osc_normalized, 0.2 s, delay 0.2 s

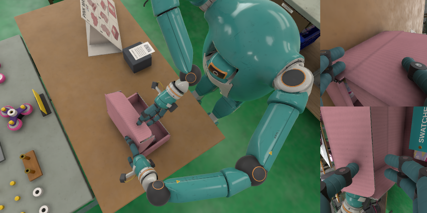R 536 52 1000, 77 6 -64, -63 -5 -77, 36, tips 0 -30 146, 12 23 147, -12 23 147. L 631 95 911, 3 -80 -59, -17 -59 79, 82, tips 0 50 146, 12 -49 146, -12 -49 146. Base. Camera 651 272 1678, -26 -32 -91, -85 53 5

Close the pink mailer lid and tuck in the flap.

[-0.009, 0.002, -0.009, 0.000, 0.000, 0.000, 0.50, 0.000, 0.000, 0.000, 0.000, 0.000, 0.000, 0.000, 0.000, 0.000, 0.000, 0.000, 0.000, 0.000, 0.003, -0.011, -0.31, 0.000, 0.000, 0.000, 0.000, 0.000, 0.000, 0.000, 0.000, 0.000, 0.000, 0.000, 0.000]
